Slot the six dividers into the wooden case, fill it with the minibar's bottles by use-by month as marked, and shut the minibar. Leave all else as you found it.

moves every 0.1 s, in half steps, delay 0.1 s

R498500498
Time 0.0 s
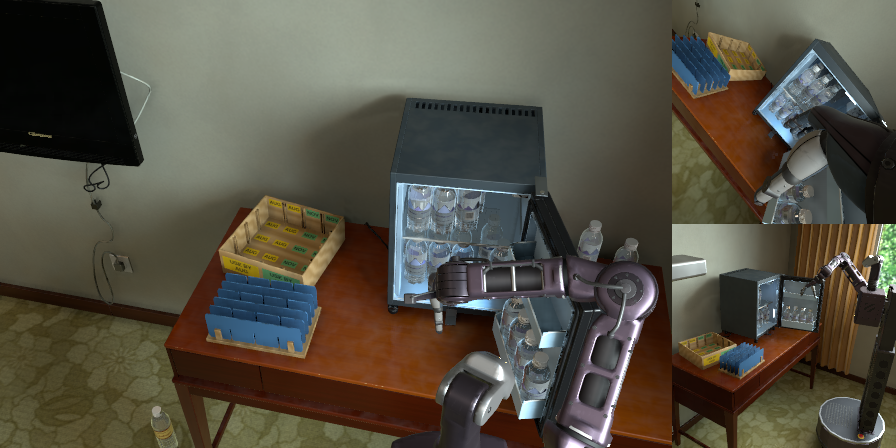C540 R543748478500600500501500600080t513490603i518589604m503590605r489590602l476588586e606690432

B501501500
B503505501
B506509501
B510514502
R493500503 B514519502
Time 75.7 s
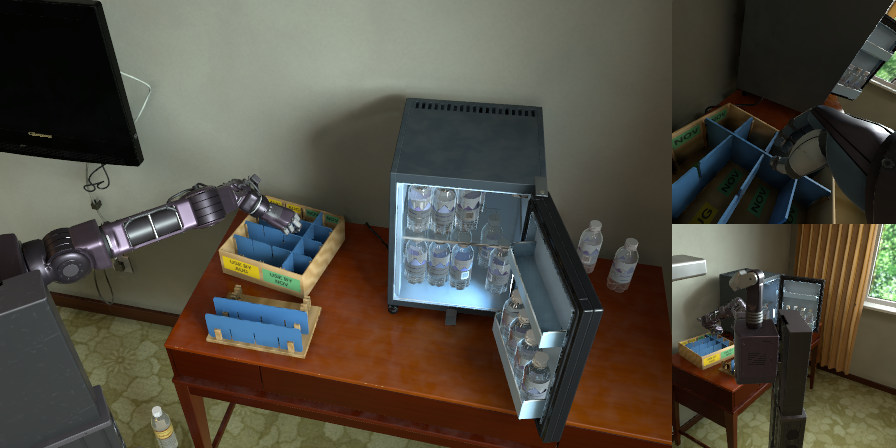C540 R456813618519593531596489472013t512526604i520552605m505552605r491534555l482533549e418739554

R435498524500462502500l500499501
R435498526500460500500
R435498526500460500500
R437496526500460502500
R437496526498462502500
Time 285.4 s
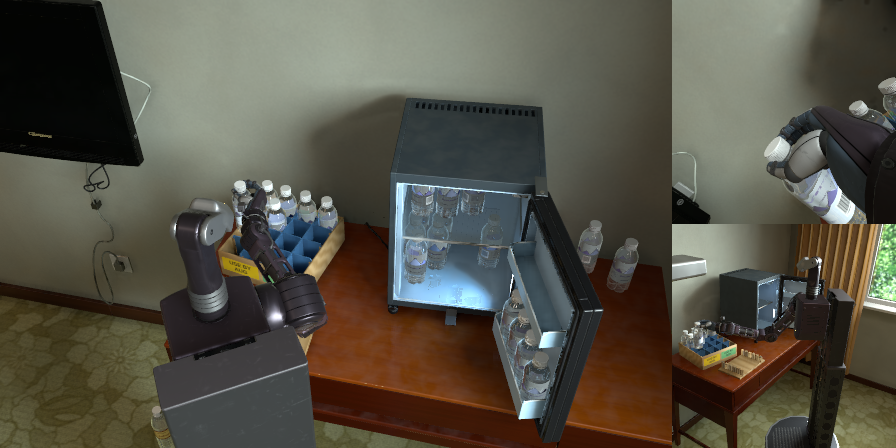C540 R427785626430501571571496570023t513520605i519557605m505554605r491536547l482535543e474801522

R493504505
R493504503500500500500
R495504503
R495504503
R498506500
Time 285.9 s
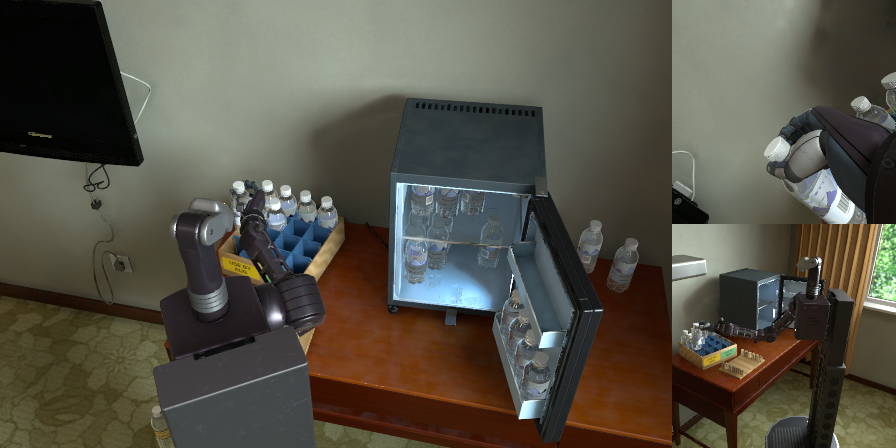C540 R426787628430501571571496570023t513520605i519556605m505554605r491536547l482535543e471800523

R499508494
R501508492
R501506492
R501508492
R499508492
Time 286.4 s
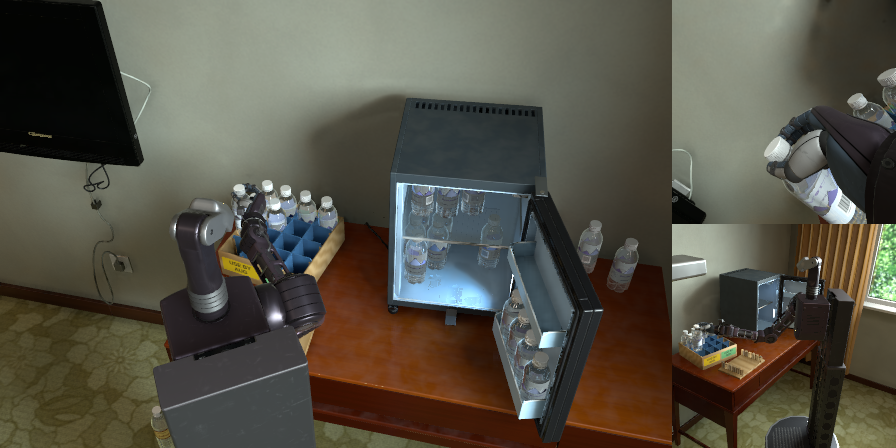C540 R427790627430501571571496570023t513519605i519557605m505554605r491536547l482535543e471801521

R499504494
hold
hold
hold
Re470506487
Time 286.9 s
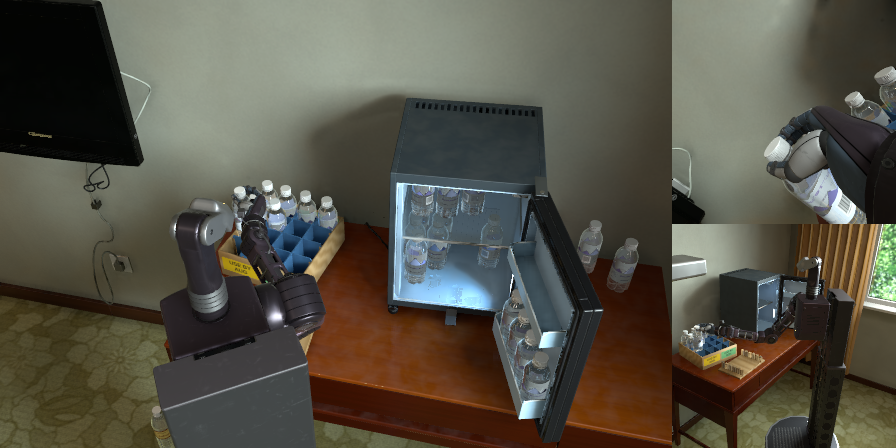C540 R427790627430501571571496570023t513520605i519557605m505554605r491536547l482535543e471802520

Re445510477
Re437506475
Re444500480
Re450498483
Re456496486
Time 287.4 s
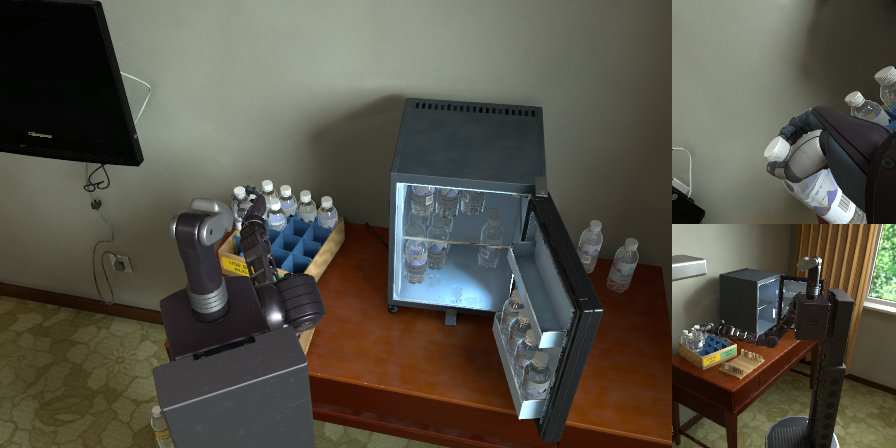C540 R427790627430501571571496570023t513520605i519556605m505554605r491536547l482535543e457803515

R499496496e461494489
Re465492492
Re468490495
Re470490495
Re470490495
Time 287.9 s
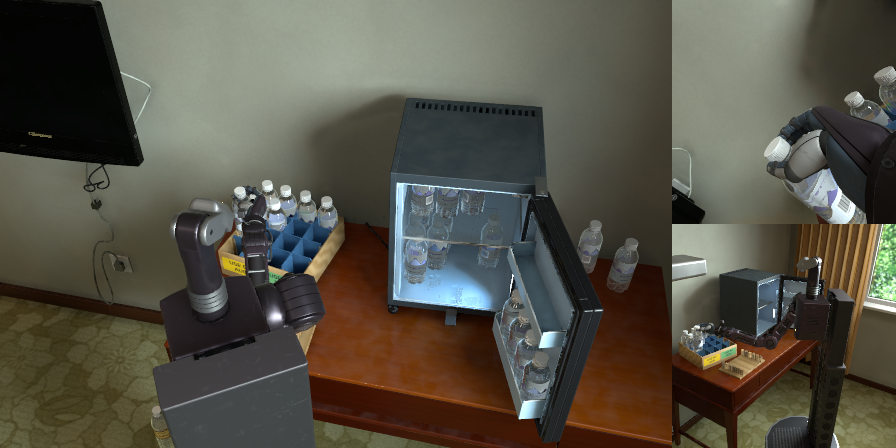C540 R427790627430501571571496570023t513520605i519556605m505554605r491536547l482535543e448801513

Re472490497
R500504500500500500500
R501520506498500502500
R503538509495502503500m500494497
R501552504
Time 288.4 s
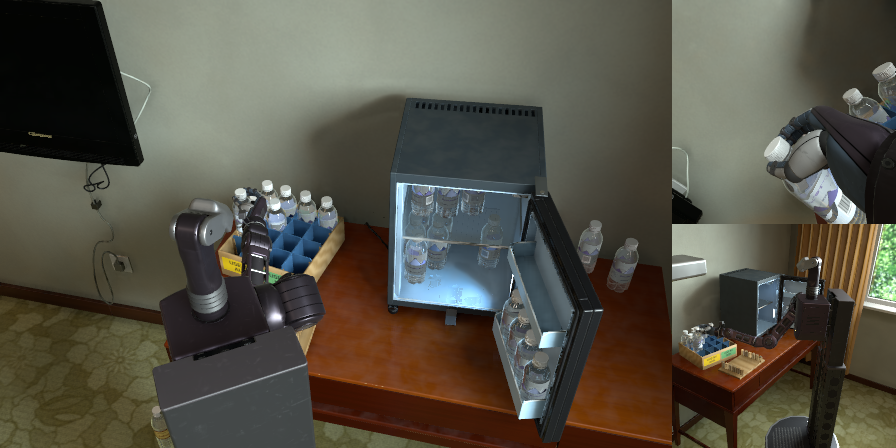C540 R427795628430501572572498570023t513520605i519556605m505554605r491536547l482535543e447800514

R498556498
R499556496
R499546496
R500536498
R498520498500498500500
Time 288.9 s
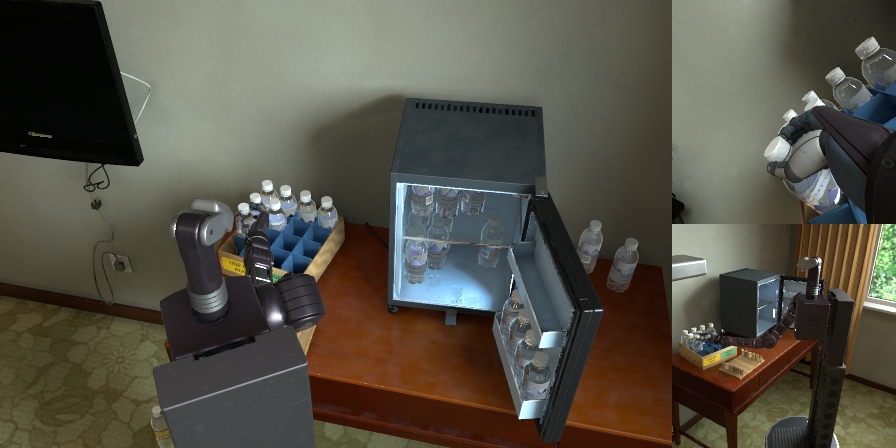C540 R427808628431501572572499570023t512520605i519557605m505554605r491536547l482535543e452801516

R499506496
R499498496
hold
hold
hold
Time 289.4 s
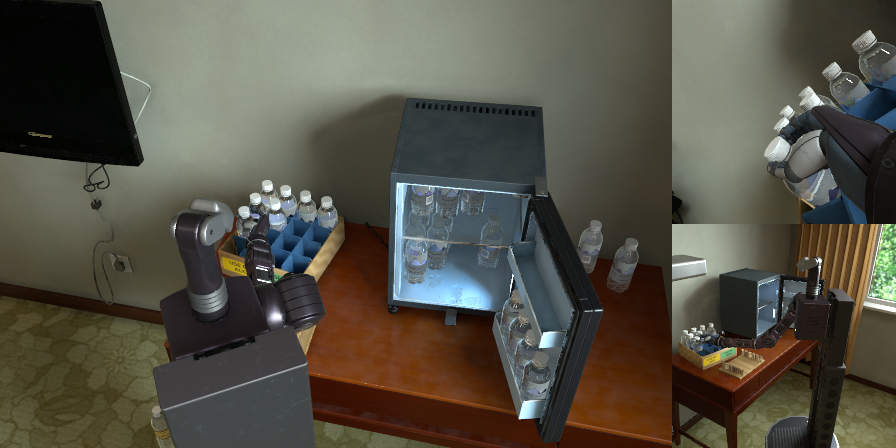C540 R427809628430501571571499570023t512520605i519557605m505555605r491536547l482535543e453801516

R498498498t503512497i500494498m499496498
Rt500502500i500499500m500499500
Rt500498500i500502500m500502500
Rt500496500i500503500m500504500
Rt501493500i500508500m500509500r500499501l500500501
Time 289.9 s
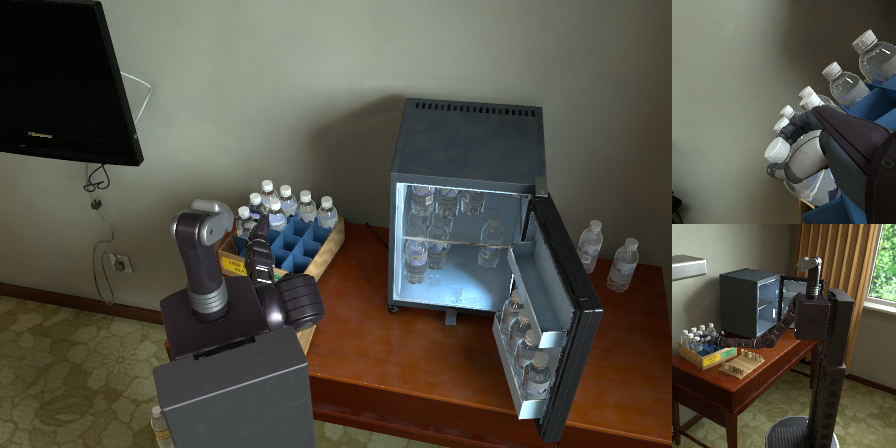C540 R427809628430501571571499570028t512517605i519559605m505557605r491536547l482535543e453801516

Ri500508500m500511500r500500503
Rt500497500m501510500r500499504l500499503
Ri500502500m500503500r500497504l501498505
Rr500498504
Rm500498500r500499504l500500503
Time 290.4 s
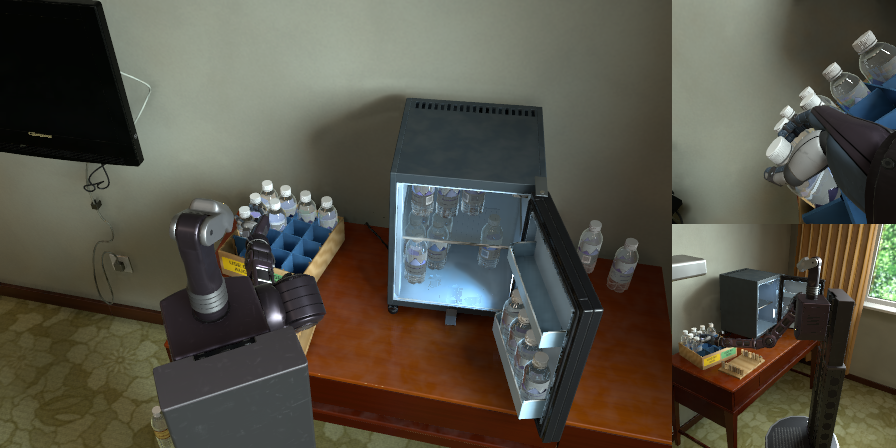C540 R427809628430501571571499570043t512512605i520567605m505568605r491533552l482533548e453801516

R501496494l500500501
R506490491l500500501
R510482488
R513474484l501500501
R516460478
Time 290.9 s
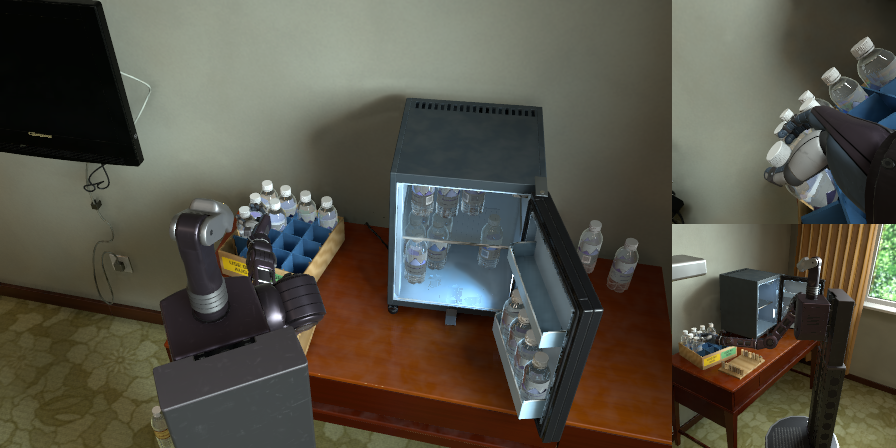C540 R429806626430501571571499570042t512512605i520567605m505567605r491534555l482533549e453803513

R525444470
R539438460e513524462
R558454447e544534455
R571472437e574540448
R578488432500500500500e593538445
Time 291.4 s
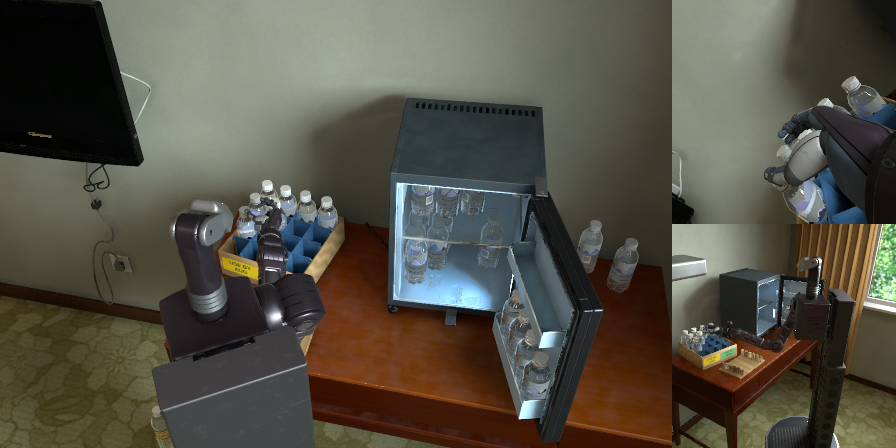C540 R442795615430502572572499570042t512512605i520567605m505566605r491534555l482533550e459810502

R581496428e595532441
R581498428500500500500e590524438
R578498432500500500500e584514437
R580500432e582508435
R583500431500500500500e584500433
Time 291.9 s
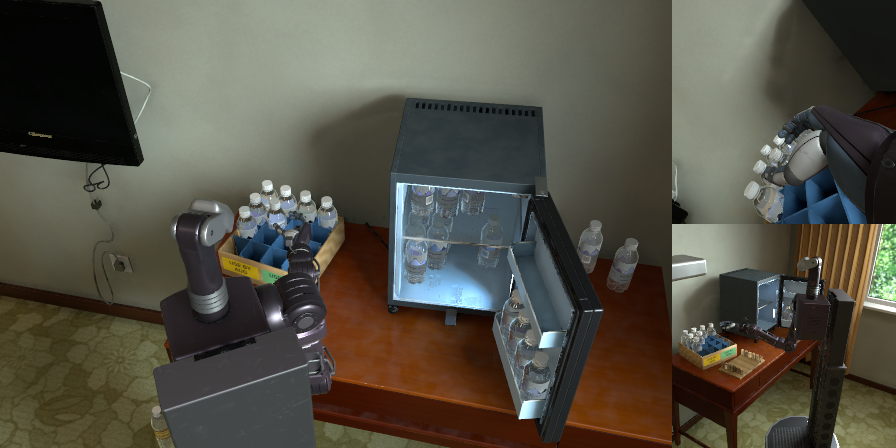C540 R465794595431503572572500569042t512512605i520567605m505566605r491534555l482533550e482815486

R581498430e585492431
R580498432e583484429
R578500434498502500500e579478430
R569500441
R552500454
